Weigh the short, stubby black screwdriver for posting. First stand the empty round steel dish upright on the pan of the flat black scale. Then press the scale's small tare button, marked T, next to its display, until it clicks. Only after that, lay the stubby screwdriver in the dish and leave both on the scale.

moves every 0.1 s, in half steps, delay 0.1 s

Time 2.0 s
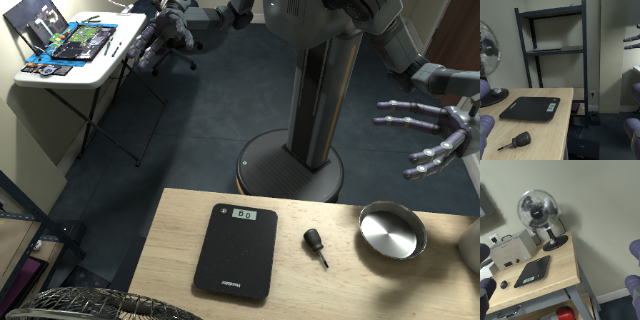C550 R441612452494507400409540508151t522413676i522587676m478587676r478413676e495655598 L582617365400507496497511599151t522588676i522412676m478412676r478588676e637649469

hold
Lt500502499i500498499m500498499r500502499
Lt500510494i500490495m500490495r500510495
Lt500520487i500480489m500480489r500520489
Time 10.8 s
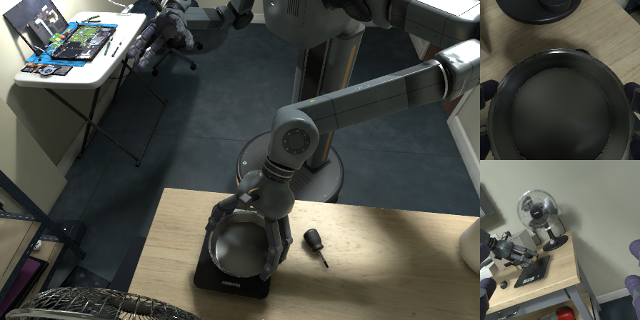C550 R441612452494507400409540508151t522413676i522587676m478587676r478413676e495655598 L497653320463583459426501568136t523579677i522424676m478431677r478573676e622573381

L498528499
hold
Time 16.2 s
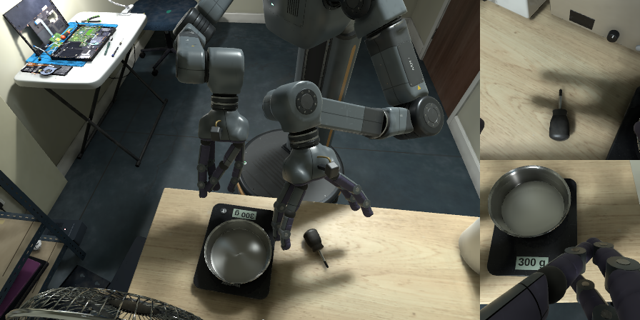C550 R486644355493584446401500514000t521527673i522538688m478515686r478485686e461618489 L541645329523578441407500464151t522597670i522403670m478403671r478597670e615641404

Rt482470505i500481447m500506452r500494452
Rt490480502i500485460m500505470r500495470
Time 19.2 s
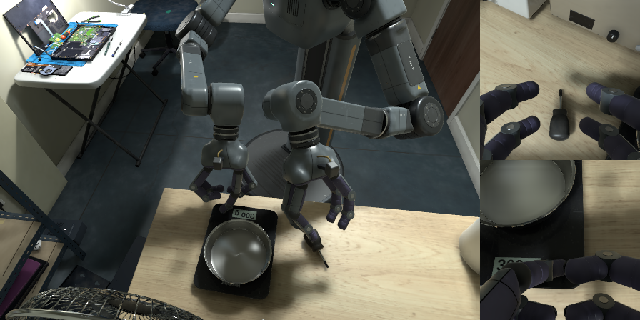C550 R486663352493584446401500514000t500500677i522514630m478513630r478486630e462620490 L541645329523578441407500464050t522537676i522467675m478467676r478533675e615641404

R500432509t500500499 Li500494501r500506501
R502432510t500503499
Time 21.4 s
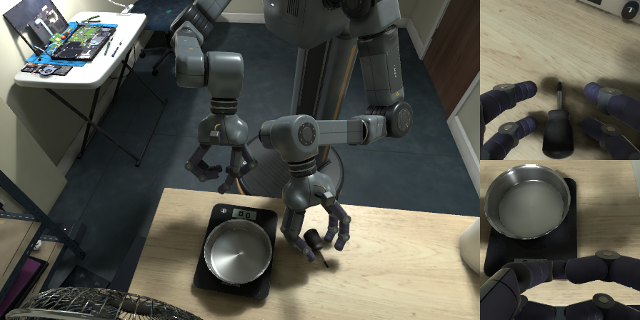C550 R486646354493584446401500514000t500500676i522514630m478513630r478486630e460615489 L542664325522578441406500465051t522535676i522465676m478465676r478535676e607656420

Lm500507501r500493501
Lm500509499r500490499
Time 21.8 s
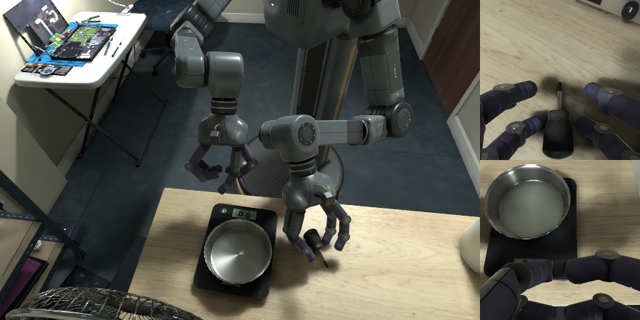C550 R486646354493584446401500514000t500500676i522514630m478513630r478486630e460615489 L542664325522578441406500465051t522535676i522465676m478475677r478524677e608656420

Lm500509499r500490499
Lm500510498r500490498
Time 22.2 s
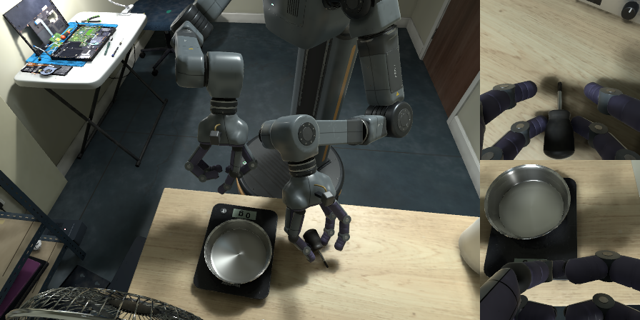C550 R486646354493584446401500514000t500500676i522514630m478513630r478486630e460615489 L542664325522578441406500465051t522535676i522465676m478477677r478522677e608656420

L501484503e483508507
L499468506e465516511
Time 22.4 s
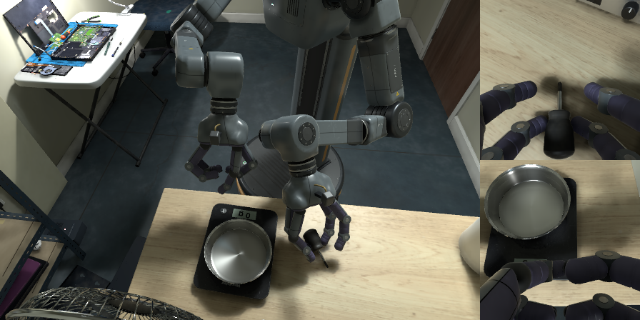C550 R486646354493584446401500514000t500500676i522514630m478513630r478486630e460615489 L542663325522578441406500465051t522535676i522465676m478477677r478522677e608656420

L496454507e457516509
L496450507e453514505
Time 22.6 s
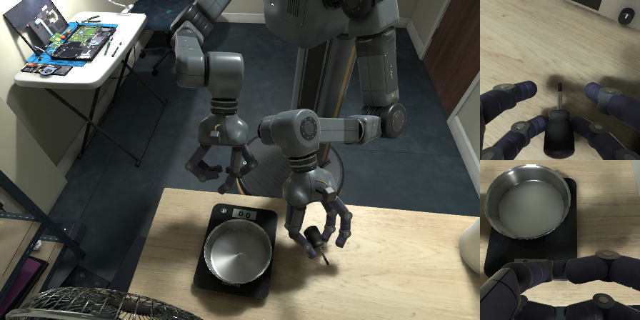C550 R486646354493584446401500514000t500500676i522514630m478513630r478486630e460615489 L542658326522578441406500465051t522535676i522465676m478477677r478522677e601659422

L498452508e450514505
L499462506e454512506
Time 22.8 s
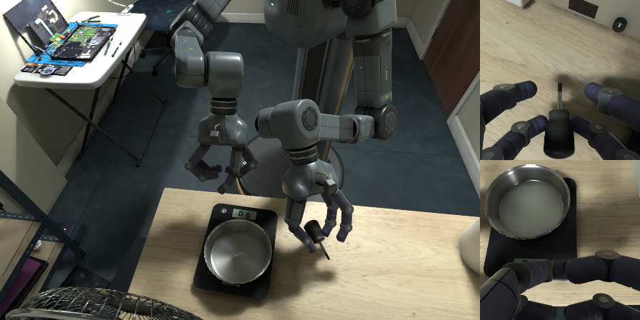C550 R486646354493584446401500514000t500500676i522514630m478513630r478486630e460615489 L541654327522578441406499465051t522535676i522465676m478477677r478522677e599659422

L499478502e473506504
Le490502502
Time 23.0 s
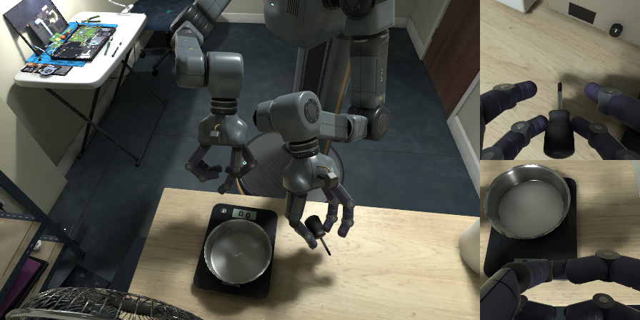C550 R486646354493584446401500514000t500500676i522514630m478513630r478486630e460615489 L541650327522578441406500465051t522535676i522465676m478477677r478522677e593661423

hold
hold
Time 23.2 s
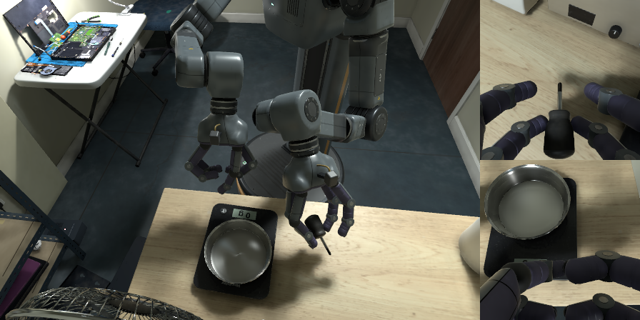C550 R486646354493584446401500514000t500500676i522514630m478513630r478486630e460615489 L541650327522578441406500465051t522535676i522465676m478477677r478522677e592661423

R487488520500496500500 L485496481500506500500e472504501
R472478542500494500500 L469492459500512500500e439506500
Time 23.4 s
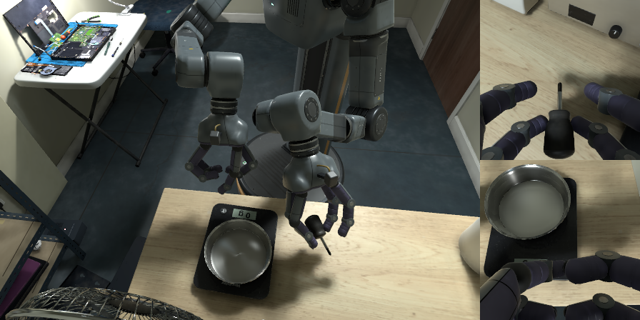C550 R485645356493584446401500512000t500500676i522514630m478513630r478486630e458615490 L540650325521578441406500466051t522535676i522465676m478477677r478522677e590661423

R452468563500490500500r500501500 L446486443500520500500e429498485
R442460576501488498500 L429482436498526499500e446484465
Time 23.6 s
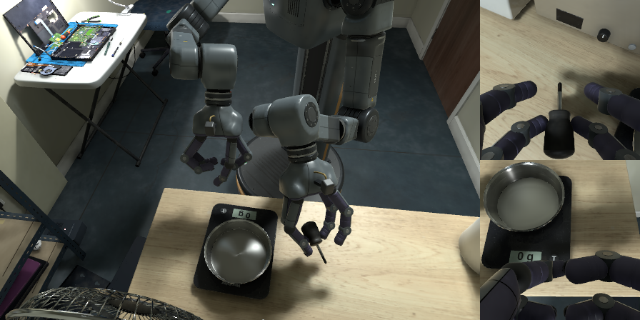C550 R480641362495584445400500509000t500500676i522514630m478513630r478486630e453616496 L535649319517578440404500473051t522535676i522465676m478477677r478522677e582661422

R439456583501486498500 L415476447498530499500e462476456
R441456582501486498500 L408474465497534501500e467476460
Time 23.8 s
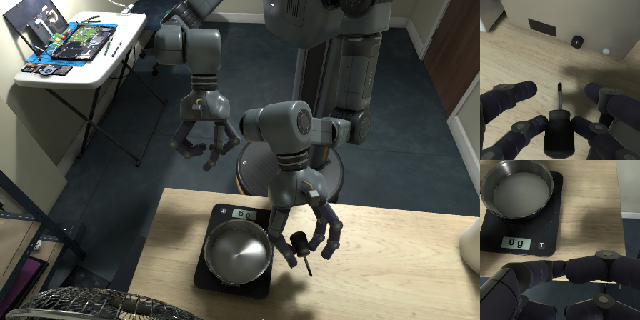C550 R473636371498583445400500504000t500500676i522514630m478513630r478487630e447617503 L525646313511578438401501483051t522535676i522465676m478477677r478522677e577658417

R445460580503488499500 L402472494499536502500e468482474
R448462574502488501500 L399474520499534502500e471488487
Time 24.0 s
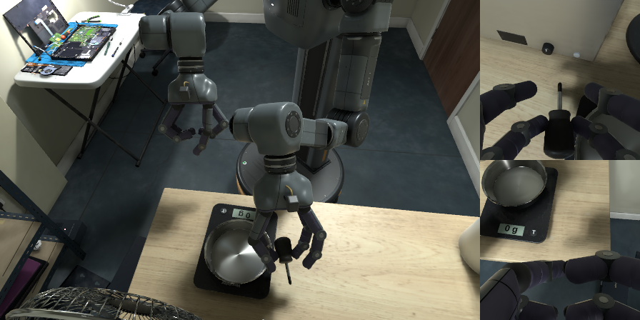C550 R468632380500584445400500500000t500500676i522514630m478513630r478487630e442617511 L515644311503578437400500496051t522535676i522465676m478478677r478522678e574656414

R457468561502490501500 L403486535499532502500e476496499
R467476546503494499500 L413506538499530502500e485502508
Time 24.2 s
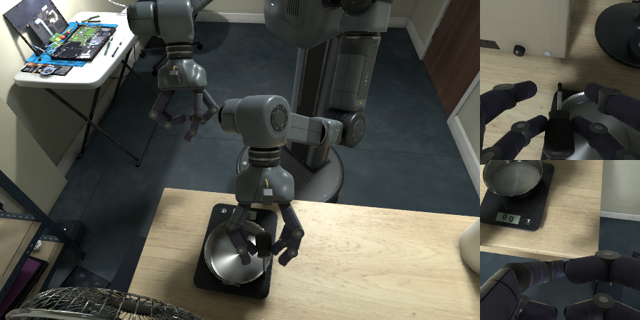C550 R463628387502584445400500496000t500500676i522514630m478513630r478487630e438617517 L504642315495578437400500508051t522535676i522465676m478478677r478522678e571655413

R483486525501496498500 L441538526500518500500e500512518
L473564513e512516524
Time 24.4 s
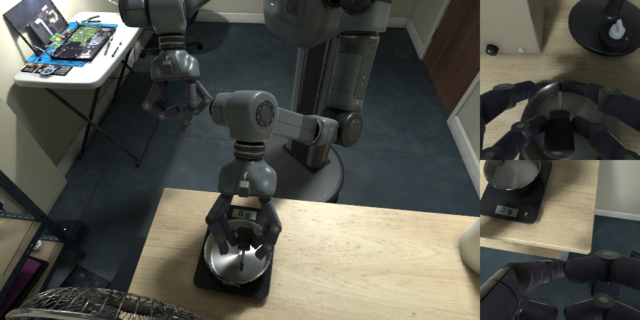C550 R460627390503584446400500495000t500500676i522514630m478514630r478487630e438617518 L497643318491578438401500515051t522535676i522465676m478478677r478522678e570656414

R501500498 L491564504
R501500498502500501500 L500546500
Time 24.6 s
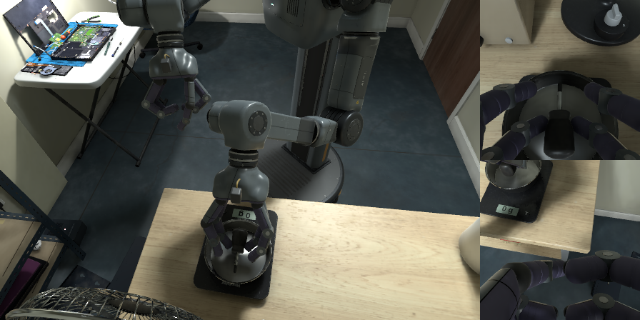C550 R460627390504584445400500494000t500500676i522514630m478514630r478487630e437617520 L495653319491578438401501516051t522535676i522465676m478478677r478522678e572658417

L502524501
hold
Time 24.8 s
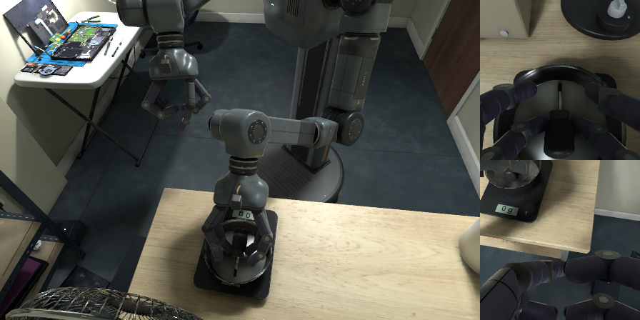C550 R460627390503584446400500494000t500500676i522514630m478514630r478487630e437617519 L495656319490578438401500516051t522535676i522465676m478478677r478522678e573659419

hold
L500502500
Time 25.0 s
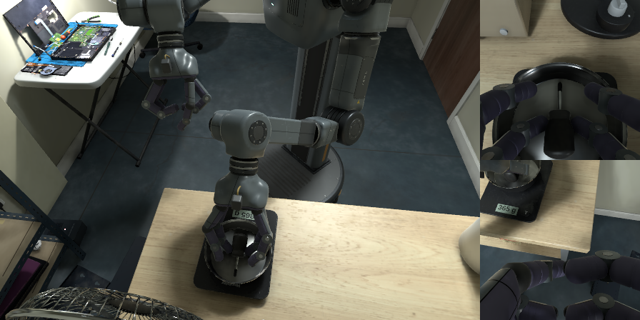C550 R460627390503584446400500494000t500500676i522514630m478514630r478487630e437617519 L495656319490578438401500516051t522535676i522465676m478478677r478522677e573659419

R500498500
hold
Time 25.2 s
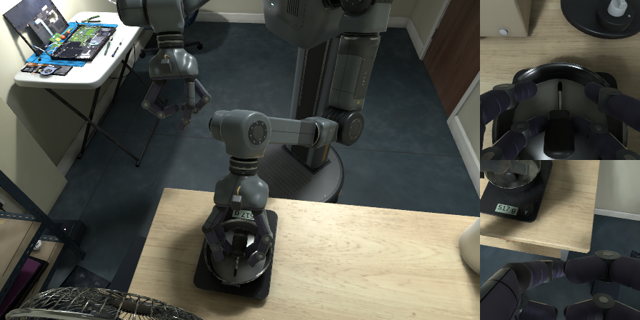C550 R460627390503584446400500494000t500500676i522514630m478514630r478487630e437617519 L495656319490578438401500516051t522535676i522465676m478478677r478522677e573659419

hold
R500498500
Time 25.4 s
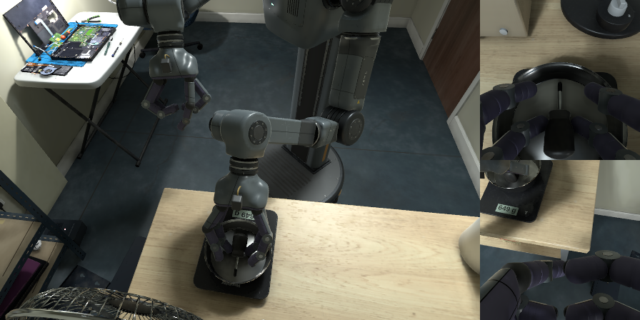C550 R460627390503584446400500494000t500500676i522514630m478514630r478487630e437617519 L495656319490578438401500516051t522535676i522465676m478478677r478522677e573659419

hold
hold
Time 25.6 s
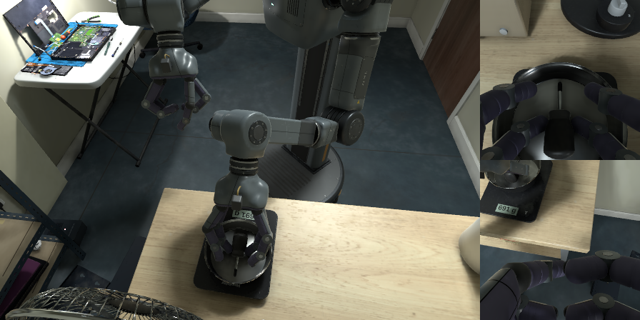C550 R460626390503584446400500494000t500500676i522514630m478514630r478487630e437617519 L495656319490578438401500516051t522535676i522465676m478478677r478522677e573659419

hold
Lm500505499r500495499
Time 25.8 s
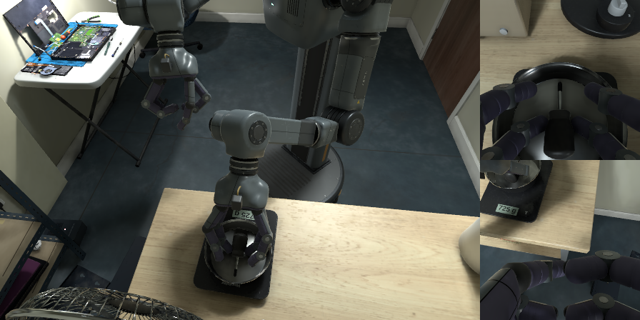C550 R460626390503584446400500494000t500500676i522514630m478514630r478487630e437617519 L495656319490578438401500516051t522535676i522465676m478478677r478522677e573659419

L500500500m500501500r500499500
Lt500502500i500498500m500498500r500502500
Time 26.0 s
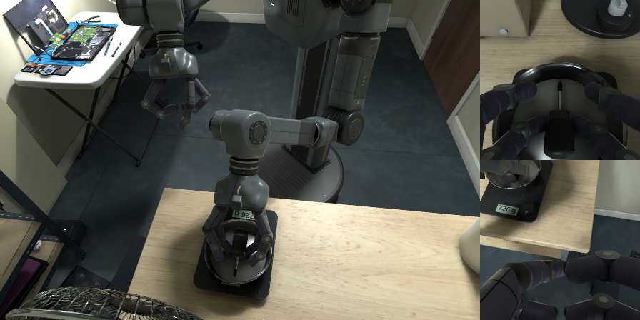C550 R460626390503584446400500494000t500500676i522514630m478514630r478487630e437617519 L495656319490578438401500516051t522535676i522465676m478477678r478523678e573659419

Lt500503500i500497500m500497500r500503500
Lm500497500r500503500
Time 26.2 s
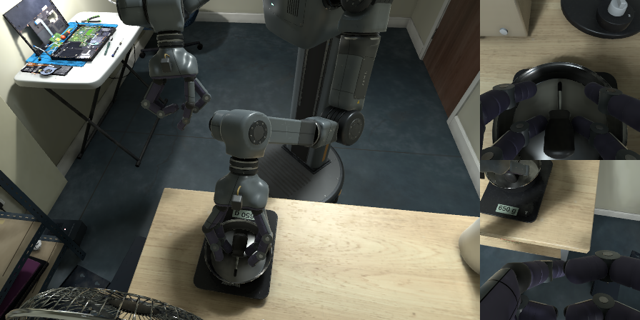C550 R460626390503584446400500494000t500500676i522514630m478514630r478487630e437617519 L495656319490578438401500516054t522537676i522464676m478476678r478524678e573659419

Lt500499500i500501500
L500498500t500496500i500503500m500497499r500503499
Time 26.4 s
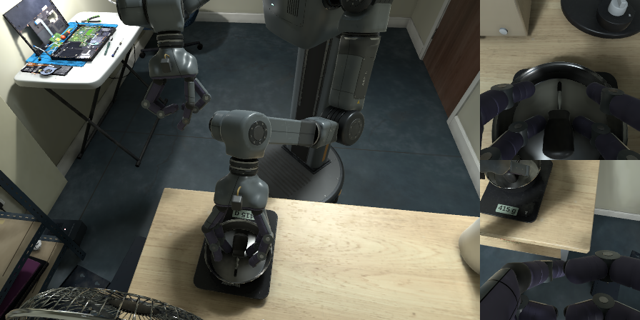C550 R460626390503584446400500494000t500500676i522514630m478514630r478487630e437617519 L495656319490578438401500516056t522538676i522463676m478474678r478526678e573659419

Lm500491499r500509499
hold
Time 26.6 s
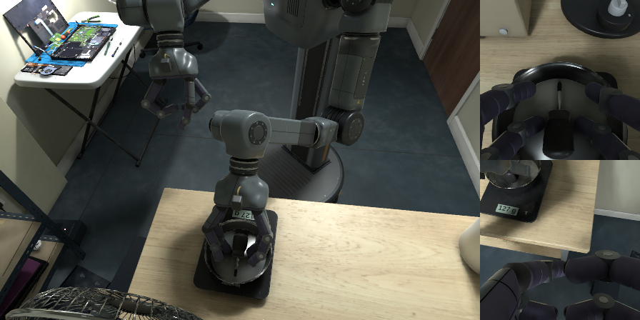C550 R460626390503584446400500494000t500500676i522514630m478514630r478487630e437617519 L495656319490578438401500516051t522535676i522465676m478472677r478528677e573659419

L500498500m500494499r500507499
L500486500r500502499
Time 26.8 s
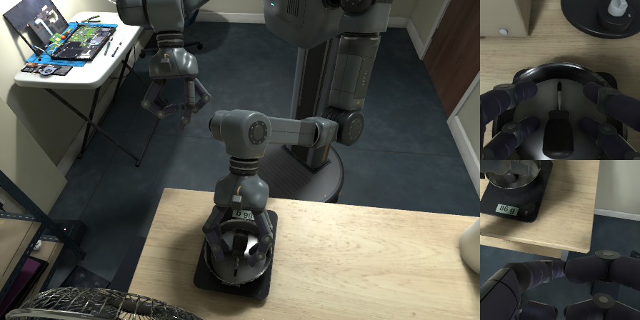C550 R460626390503584446400500494000t500500676i522514630m478514630r478487630e437617519 L495656319490578438401500516049t522534676i522465676m478466677r478534677e573659419

L501466503
L502442510
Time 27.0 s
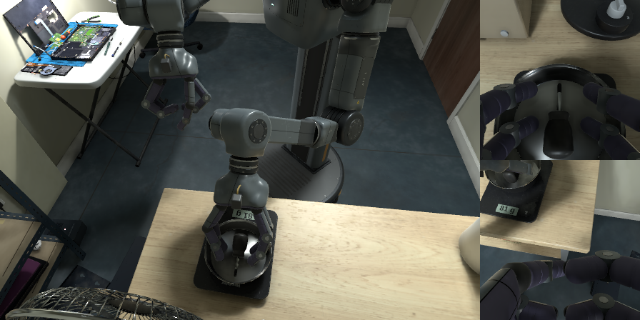C550 R460626390503584446400500494000t500500676i522514630m478514630r478487630e437617519 L495652319490578438401500516049t522534676i522466676m478466676r478534676e571658418

L502418517e479484476
L509408527e480482474
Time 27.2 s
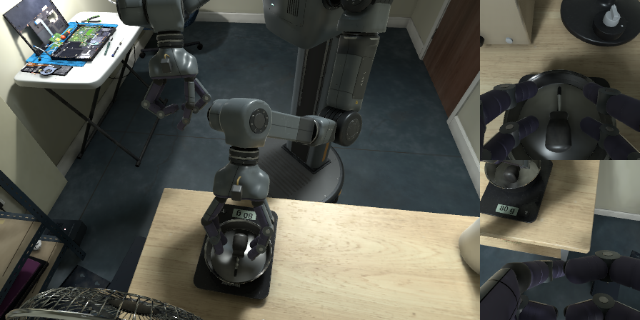C550 R460627390503584446400500494000t500500676i522514630m478514630r478487630e437617519 L495644321490578438401500516049t522534676i522466676m478466676r478534676e569657415

L517410541e481486484
L540424541e496494491
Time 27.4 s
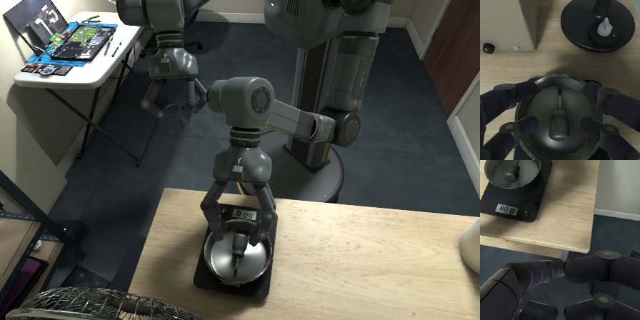C550 R460626390503584446400500494000t500500676i522514630m478514630r478487630e437617519 L496636324490577438401500516049t522534676i522466676m478466676r478534676e568656414

L568440529e515500497
L586456513e528504499
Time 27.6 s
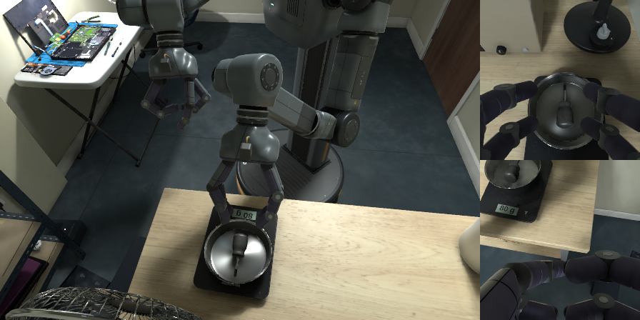C550 R460627390503584446400500494000t500500676i522514630m478514630r478487630e437617519 L502628328490577437401500516049t522534676i522466676m478466676r478534676e567655413

L587468502e532504499
L578476498e528504499
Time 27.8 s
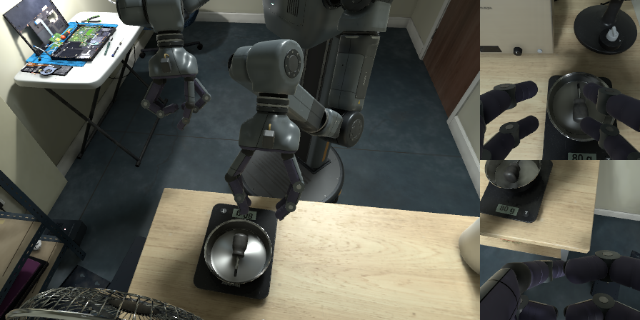C550 R460626390503584446400500494000t500500676i522514630m478514630r478487630e437617519 L513623329490577438401500516049t522534676i522466676m478466676r478534676e572656413

L562482498e522504500
L541490499e516502499
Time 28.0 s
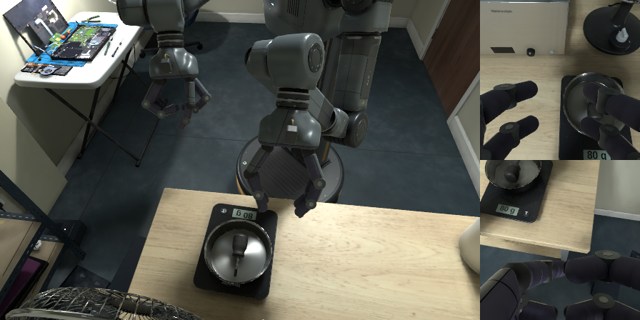C550 R460626390503584446400500494000t500500676i522514630m478514630r478487630e437617519 L519622329489578438401500516049t522534676i522466676m478466676r478534676e574656413

L519496499500500500500
hold
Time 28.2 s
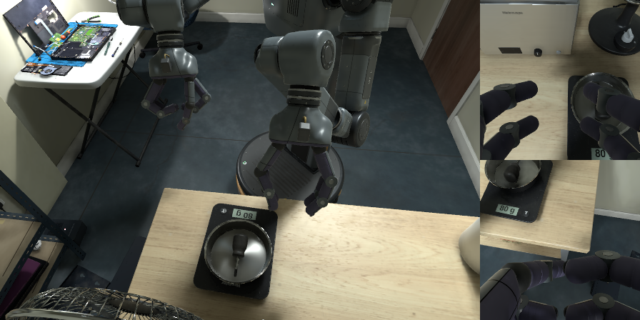C550 R460626390503584446400500494000t500500676i522514630m478514630r478487630e437617519 L523621329489578438401500516049t522534676i522466676m478466676r478534676e576656413

hold
hold
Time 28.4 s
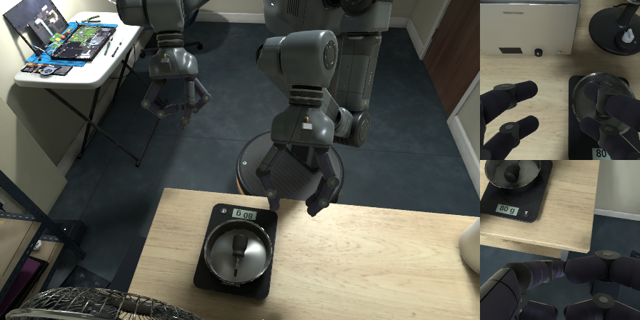C550 R460626390503584446400500494000t500500676i522514630m478514630r478487630e437617519 L523621328489578438401500517049t522534676i522466676m478466676r478534676e576656413

hold
hold
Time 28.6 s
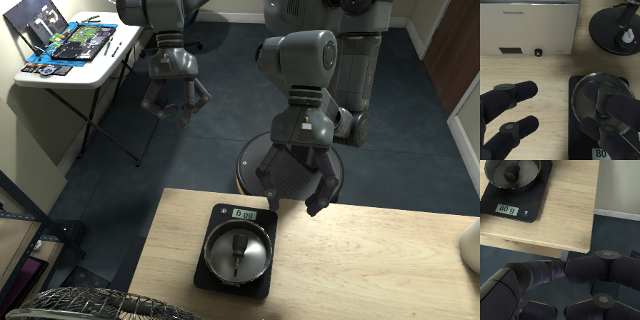C550 R460626390503584446400500494000t500500676i522514630m478513630r478487630e437617519 L523621328489578438401500516049t522534676i522466676m478466676r478534676e576656413

hold
hold
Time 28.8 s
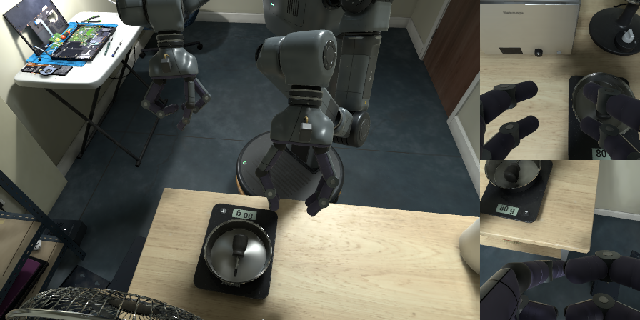C550 R460626390503584446400500494000t500500676i522514630m478514630r478487630e437617519 L523621328489578438401500516049t522534676i522466676m478466676r478534676e576656413

hold
hold
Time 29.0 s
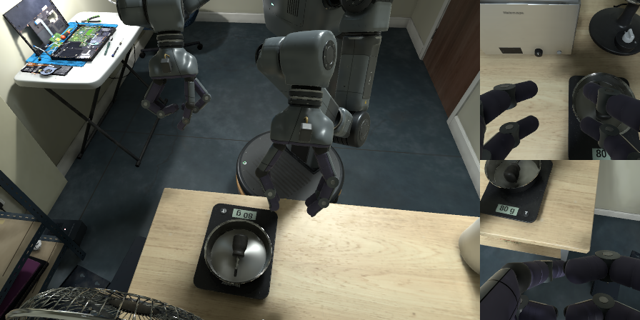C550 R460626390503584446400500494000t500500676i522514630m478514630r478487630e437617519 L523621328490578438401500516049t522534676i522466676m478466676r478534676e576656413

hold
hold
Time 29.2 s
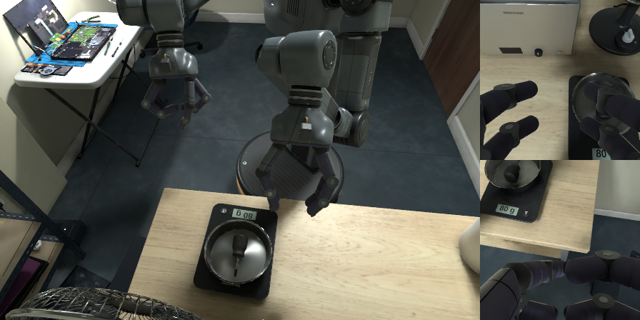C550 R460626390503584446400500494000t500500676i522514630m478514630r478487630e437617519 L523621328490578438401500516049t522534676i522466676m478466676r478534676e576656413

done
